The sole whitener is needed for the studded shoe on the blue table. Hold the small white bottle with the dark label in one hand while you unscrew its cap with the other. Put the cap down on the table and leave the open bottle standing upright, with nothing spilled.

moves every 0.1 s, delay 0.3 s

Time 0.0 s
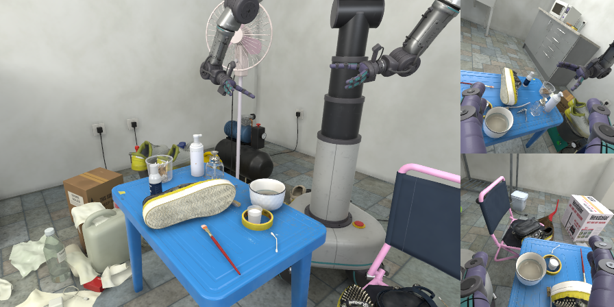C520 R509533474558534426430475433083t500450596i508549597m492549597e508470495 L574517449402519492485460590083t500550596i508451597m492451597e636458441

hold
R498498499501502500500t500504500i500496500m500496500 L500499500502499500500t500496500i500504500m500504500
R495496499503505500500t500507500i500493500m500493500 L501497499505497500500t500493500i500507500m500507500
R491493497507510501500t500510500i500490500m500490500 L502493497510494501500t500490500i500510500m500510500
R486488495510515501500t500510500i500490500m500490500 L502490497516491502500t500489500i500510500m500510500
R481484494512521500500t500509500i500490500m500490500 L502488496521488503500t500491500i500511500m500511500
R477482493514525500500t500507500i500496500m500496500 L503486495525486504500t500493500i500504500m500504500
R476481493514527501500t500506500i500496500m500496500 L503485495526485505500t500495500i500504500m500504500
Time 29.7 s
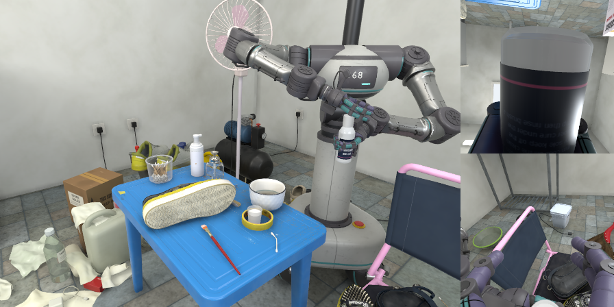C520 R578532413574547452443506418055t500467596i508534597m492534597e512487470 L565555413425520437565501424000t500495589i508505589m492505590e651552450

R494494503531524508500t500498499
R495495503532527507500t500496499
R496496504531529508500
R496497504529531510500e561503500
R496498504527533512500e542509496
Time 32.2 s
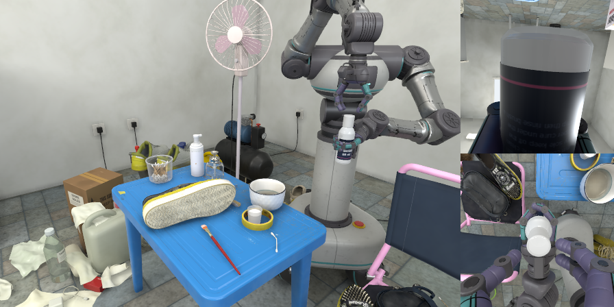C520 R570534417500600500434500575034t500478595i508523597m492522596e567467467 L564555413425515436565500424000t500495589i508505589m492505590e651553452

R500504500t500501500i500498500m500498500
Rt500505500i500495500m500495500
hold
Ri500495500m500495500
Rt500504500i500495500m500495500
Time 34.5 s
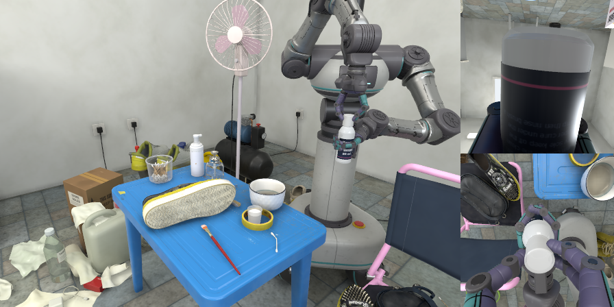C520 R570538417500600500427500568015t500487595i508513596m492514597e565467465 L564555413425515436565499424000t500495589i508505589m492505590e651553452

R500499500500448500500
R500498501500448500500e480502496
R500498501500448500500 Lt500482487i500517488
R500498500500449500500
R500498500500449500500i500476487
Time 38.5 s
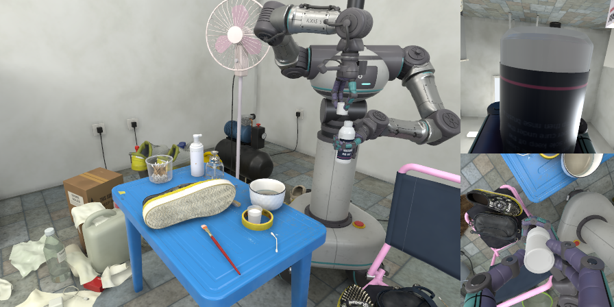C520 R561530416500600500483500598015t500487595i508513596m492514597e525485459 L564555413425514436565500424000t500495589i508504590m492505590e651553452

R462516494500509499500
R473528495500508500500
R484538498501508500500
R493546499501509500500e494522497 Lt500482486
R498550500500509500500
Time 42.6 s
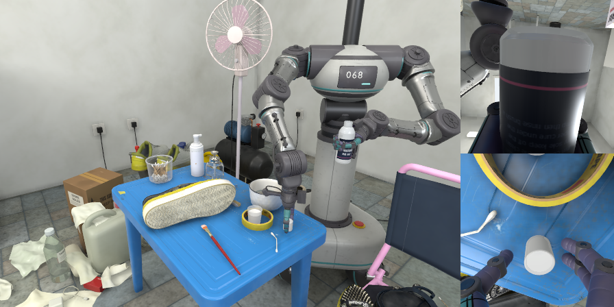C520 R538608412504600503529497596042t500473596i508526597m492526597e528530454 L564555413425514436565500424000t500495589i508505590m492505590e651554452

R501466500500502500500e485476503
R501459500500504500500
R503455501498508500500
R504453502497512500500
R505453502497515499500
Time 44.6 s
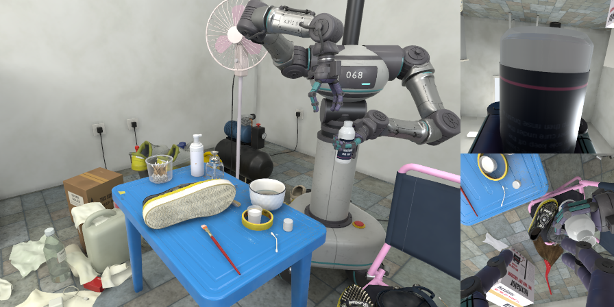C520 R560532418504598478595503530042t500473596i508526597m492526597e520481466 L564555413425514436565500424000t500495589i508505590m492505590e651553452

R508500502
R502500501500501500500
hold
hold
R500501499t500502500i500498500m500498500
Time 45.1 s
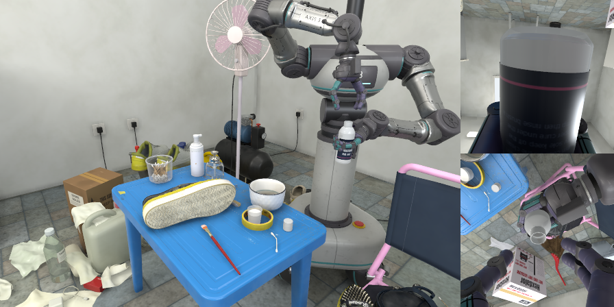C520 R570532421505597475599500517042t500473596i508526597m492526597e525478464 L564555413425514436565500424000t500495589i508505590m492505590e651553452

R500503498
R500507498t500506499i500495499m500495499
R500511498t500501500i500499500m500499500
R501513497t500502500i500499500m500499500
R501514497499499501500t500509498i500493499m500493499
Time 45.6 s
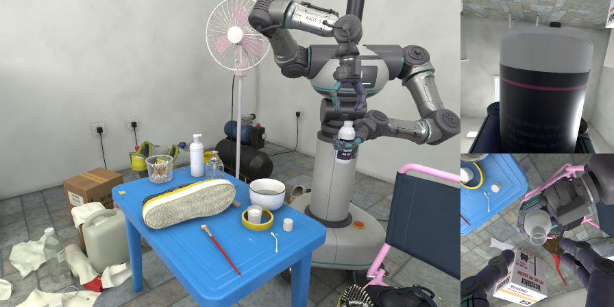C520 R570533420504597475599500516037t500476596i508524597m492524597e525479463 L564555413425514436565500424000t500495589i508505590m492505590e651553452

R500512497t500501500i500499500m500499500
R500509498500500500500
R500506498m500502501
R500504499m500501500
hold
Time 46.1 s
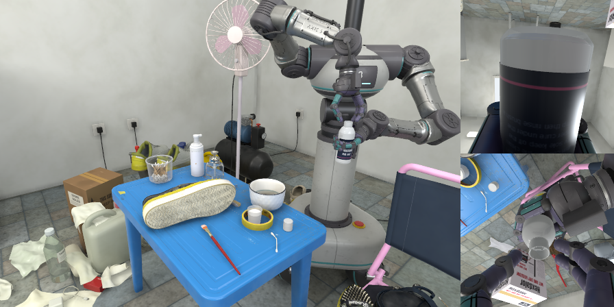C520 R570540418504597475599501517030t500479596i508521596m492521597e526481461 L564555413425514436565500424000t500495589i508505590m492505590e651553452

hold
Rt500502500i500499500m500498500
Rt500505500i500495500m500495500
hold
Rt500505500i500495500m500495500
Rt500505500i500495500m500495500
Rt500505500i500495500m500495500
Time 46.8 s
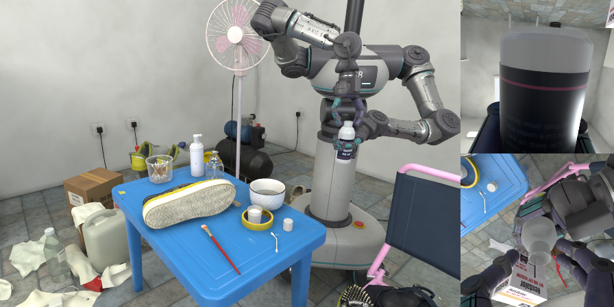C520 R570541418504597475599501517027t500481596i508519597m492519597e526481461 L564555413425514436565500424000t500495589i508505590m492505590e651553452

Rt500505500i500496500m500495500
Rt500505500i500495500m500495500
Rt500503500i500495500m500499500
Rt500505498i500497499m500496498
Rt500512494i500492496m500490496
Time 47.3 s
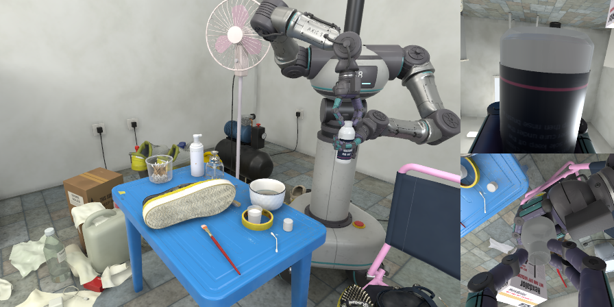C520 R570541418504597475599501517014t500488596i508513597m492513597e526481461 L564555413425514436565500424000t500495589i508505590m492505590e651553452

Rt500518491i500487494m500485494
Rt500516491
hold
Rt500516492
Lt500482486m500515490
hold
Lt500486491i500513491m500512493
Lt500495498i500505498m500504498
Lt500501500i500501500m500500499
Li500500499m500500499
Li500500499m500500499
Lt500501500
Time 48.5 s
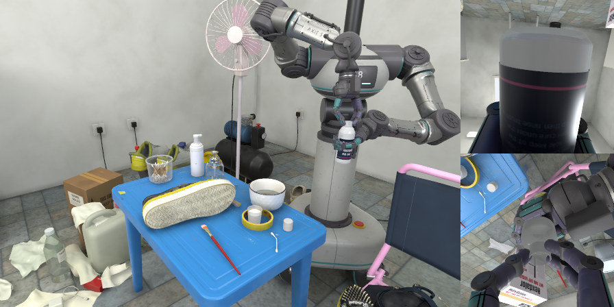C520 R570541418504597475599500517011t500490595i508512596m492512597e526481461 L564555413425514436565500424000t500497590i508503591m492503590e651553452

Lt500505502i500494503m500494503
Lt500514505i500485505m500485506
Lt500521506i500476506m500476507
Lt500527505i500469505m500469505
Rm500485494 Lt500518502i500480502m500479502
Lt500511501i500488500m500488500
Rt500517491i500487495m500484493 Lt500507501i500492500m500492500
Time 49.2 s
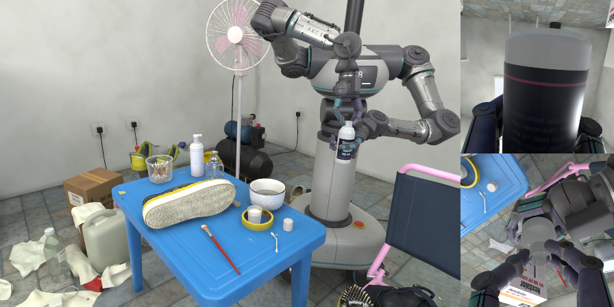C520 R570541418504597475599501517011t500490595i508511596m492512597e526481461 L564555413425514436565500424022t500516595i508482596m492483597e651553452

Lt500507501i500493500m500494500
Li500496500m500496500
Rt500518490i500486494m500483492 Li500499500m500499500
Lt500501500i500501500m500501500
Li500502500m500502500
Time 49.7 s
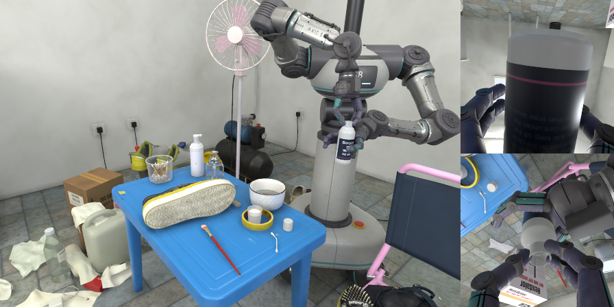C520 R570541418504597475599501517011t500490595i508511596m492512597e526481461 L564555413425514436565500424052t500530596i508467597m492468597e651553452

R498498498 L503499502i500503500
R496496496 L505499504i500502500
R492492493 L509498508
R487489491 L513497511
R481489492500502500500 L514497512
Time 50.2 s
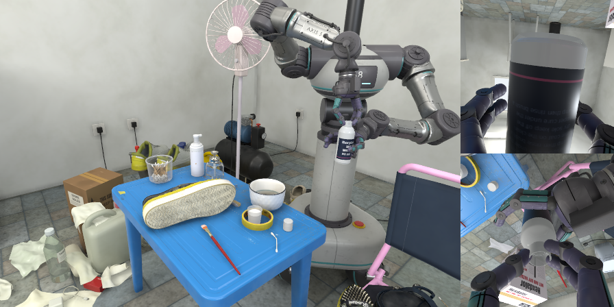C520 R568540417504597475599501517011t500490595i508511596m492512596e526481461 L566554414425514436565500424051t500531596i508469597m492469597e652554452

R476491495500504500500e486504508 L513498511
R470496502501507500500 L510498509
R464500510501509500500 L507498506
R461503515501511500500
R459505518502512500500
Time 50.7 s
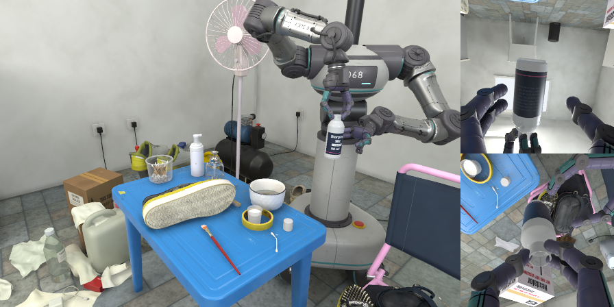C520 R557536414502597475599500511011t500490595i508511596m492512596e519483465 L572553419425514436565500424051t500531596i508469597m492469597e659554455

R458506519502513500500
R458506520501513500500e474514529
R458506520501513500500
R458505519501513500500
R459505519501513500500
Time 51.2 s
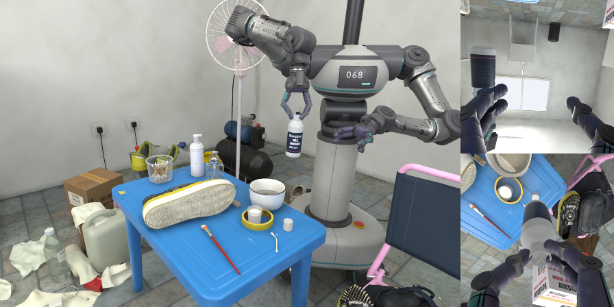C520 R535539424497597478599500488011t500490595i508511596m492512596e506487479 L573553420425514436565500424051t500531596i508469597m492469597e660554455

R459506519501513500500
R458506519501512501500
R458505519501512501500
R459505519501513501500
R458506519500513501500
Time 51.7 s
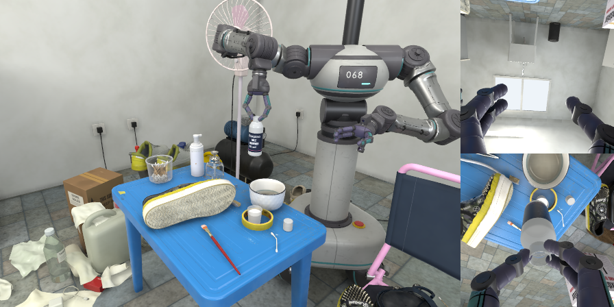C520 R512542434492598480594500465010t500490595i508511596m492512596e496497495 L573553420425514436565500424051t500531596i508469597m492469597e660554455

R458506519500513501500
R459506519500513500500
R459508517500513501500
R460512515500513501500
R462517513500513501500
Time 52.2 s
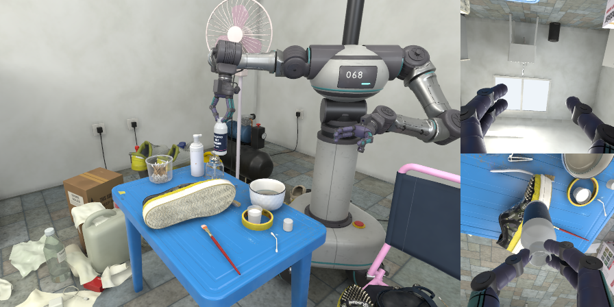C520 R489546445488598483582501443010t500490595i508511596m492512596e494513507 L573553420425514436565500424051t500531596i508469597m492469597e660554455

R463521510500513501500
R463525508500512501500
R464527506499512502500
R465528505499513502500
R466529506499512501500
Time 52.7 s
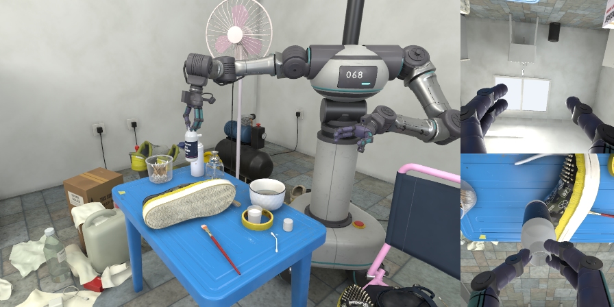C520 R467556451483598487566502425010t500490595i508511596m492512596e494517509 L573553420425514436565500424051t500531596i508469597m492469597e660554455

R469529506499511501500
R474529504499509502500
R484530501499506501500
R492531500499503500500
R497528501
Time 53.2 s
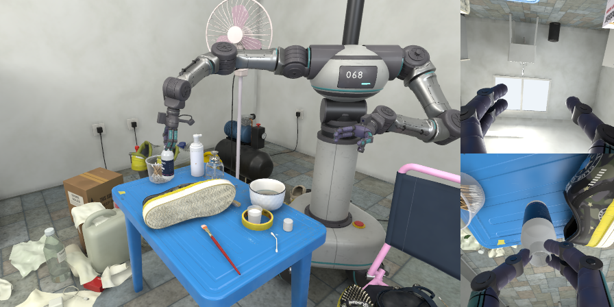C520 R450572455477597490549502413010t500490595i508511596m492512596e495508496 L573553420425514436565500424051t500531596i508469597m492469597e660554455

R499523501500501500500
R500516501
R500511500
R500507500
hold
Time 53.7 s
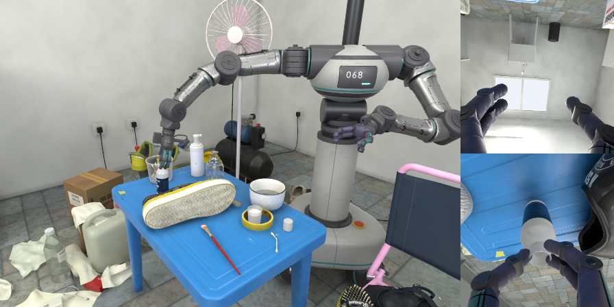C520 R448586454477597490546502411010t500490595i508511596m492512596e497516487 L573553420425514436565500424051t500531596i508469597m492469597e660554455

R501501501
hold
hold
hold
R500502501t500509496i500493497m500491497
